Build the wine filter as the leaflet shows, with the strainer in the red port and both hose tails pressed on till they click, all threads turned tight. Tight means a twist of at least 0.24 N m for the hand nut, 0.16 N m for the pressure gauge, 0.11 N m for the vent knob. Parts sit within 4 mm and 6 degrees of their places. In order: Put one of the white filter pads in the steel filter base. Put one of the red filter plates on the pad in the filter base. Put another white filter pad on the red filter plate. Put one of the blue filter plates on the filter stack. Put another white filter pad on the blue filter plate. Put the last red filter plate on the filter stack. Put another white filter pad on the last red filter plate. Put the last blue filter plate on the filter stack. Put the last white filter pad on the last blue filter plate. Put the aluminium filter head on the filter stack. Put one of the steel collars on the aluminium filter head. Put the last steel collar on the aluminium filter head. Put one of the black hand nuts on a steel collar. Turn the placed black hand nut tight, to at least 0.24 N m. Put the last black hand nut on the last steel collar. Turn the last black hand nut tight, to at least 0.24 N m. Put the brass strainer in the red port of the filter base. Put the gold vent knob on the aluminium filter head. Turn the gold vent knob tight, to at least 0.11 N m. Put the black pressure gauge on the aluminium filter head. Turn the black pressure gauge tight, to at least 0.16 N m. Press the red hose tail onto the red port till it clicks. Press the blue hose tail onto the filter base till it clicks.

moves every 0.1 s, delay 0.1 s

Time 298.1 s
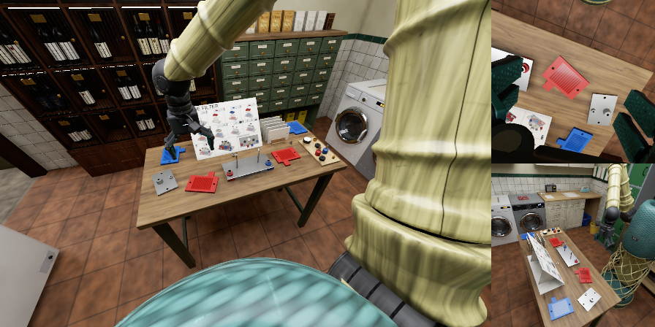C545 R458592358500600500408500462112e552468326

hold
R500498500
R500493500e500493500
R500486499e499485500
R499480499e499479500
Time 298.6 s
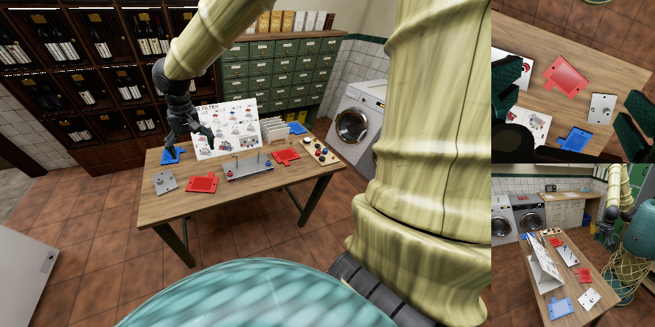C545 R458592358500600500408500462112e552469325

R499475499e501478499
R500473500e502478498
R500476500e501479499
R500480500e500480500
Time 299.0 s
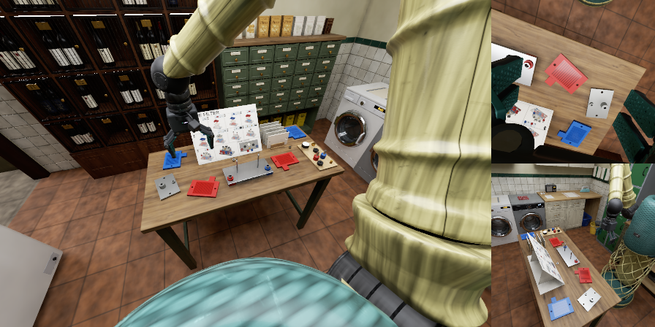C545 R458591358500600500408500462112e553468325

R500480500e500480500
R500479500e500480500
R500479499e500480500
R500480499e499480501
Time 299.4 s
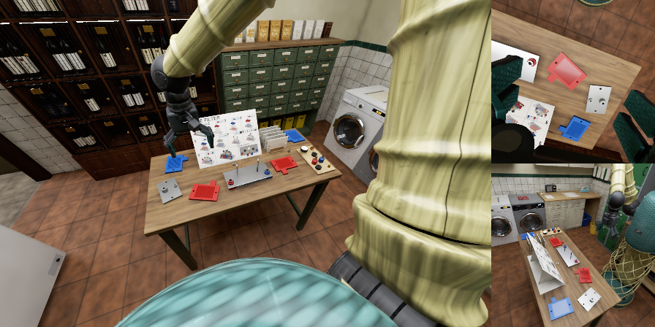C545 R458590358500600500408500462112e553468325

R499480500e499479501
R499479500e499479500
R500480500e500479500
R500481499e499480501
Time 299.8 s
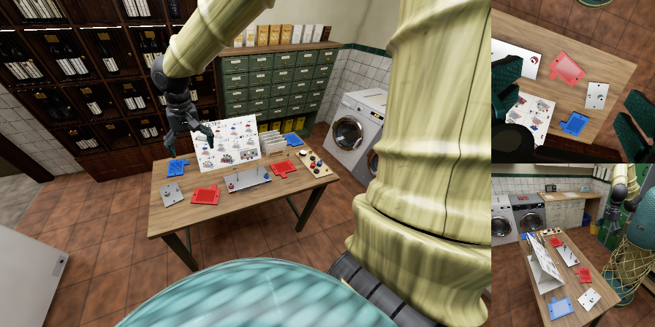C545 R458591358500600500408500462112e553468325

R500485499e498481502
R500491500e498487502
hold
hold
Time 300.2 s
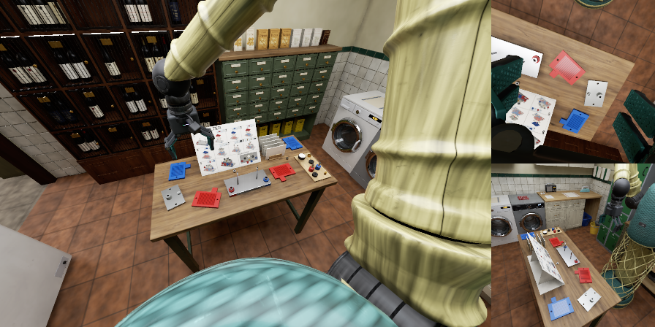C545 R458593358500600500408500462112e552468326

hold
hold
hold
B503500496
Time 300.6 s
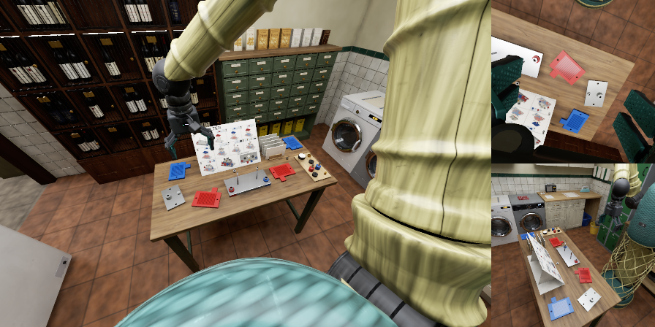C545 R458592358500600500408500462112e552468326

B513500483
B527499466
B538498451
R501502505 B544498444
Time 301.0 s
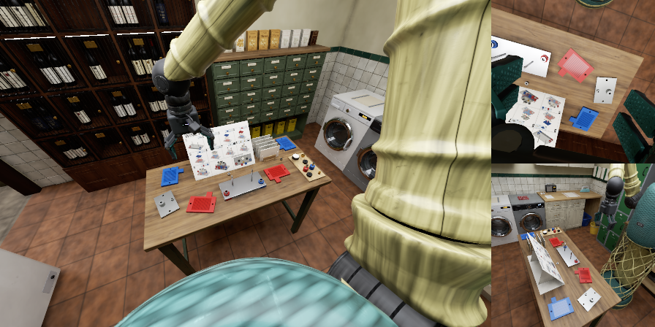C544 R458592359500600501408500462112e551468326

B545498443
B540498449
B528499464
B514500483
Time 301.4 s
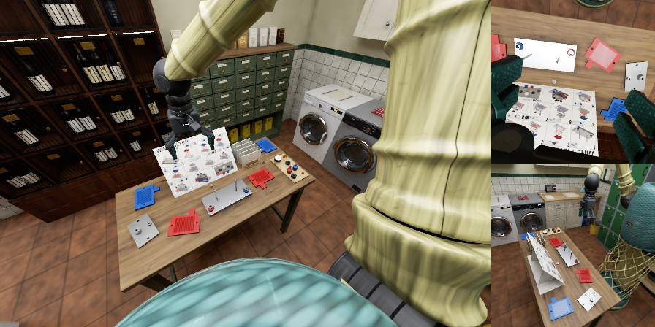C545 R458593358500600500408500462112e552468324

hold
R498498496
R498499498
hold
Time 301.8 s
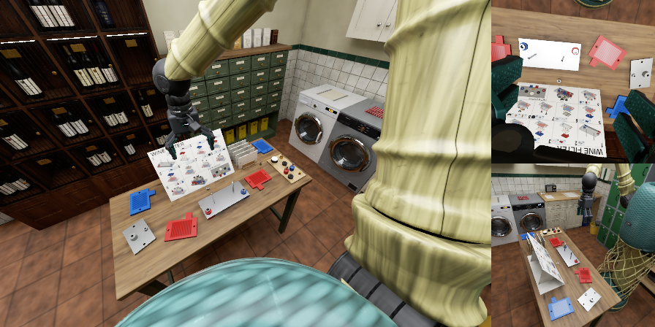C545 R458592359500600500408500462112e553468326

hold
hold
hold
hold
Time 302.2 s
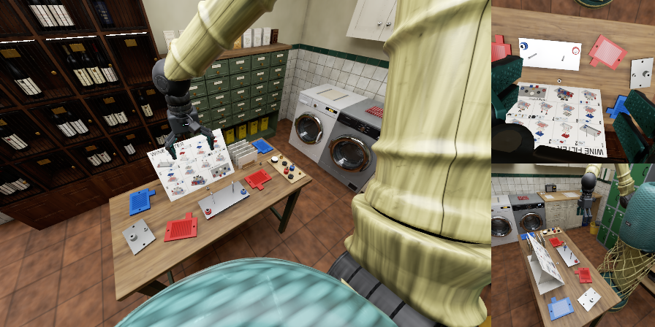C545 R458592358500600500408500462112e552468326

hold
hold
R499500499
R496500497499500502500
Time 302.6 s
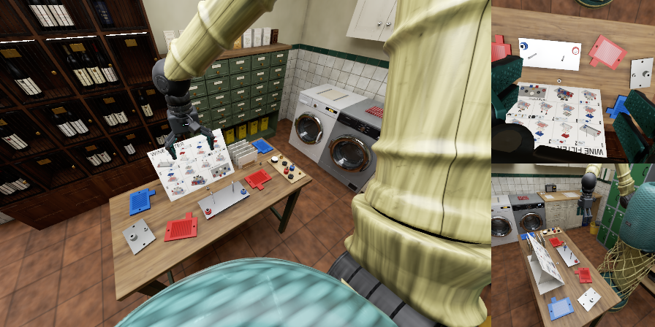C545 R458592358500600500408500462112e552468325

R492501495497500504500e502503504
R488503494496500506500e502504506
R484503493495500508500e503505508
R480503491494500510500e504507511
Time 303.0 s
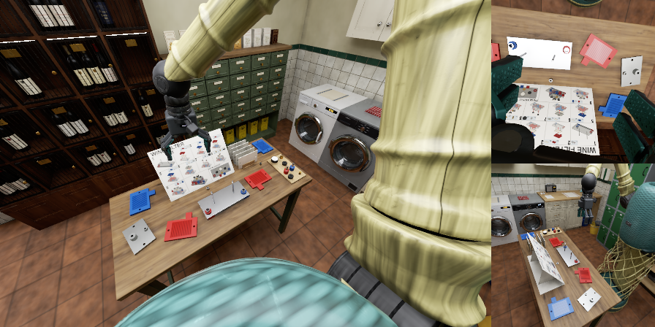C545 R454593356493600496408492462112e553469327

R476502489493500512500e506509513
R473501489492501514500e507511515
R470499490492502516500e508513517
R467496492492503518500e509515519
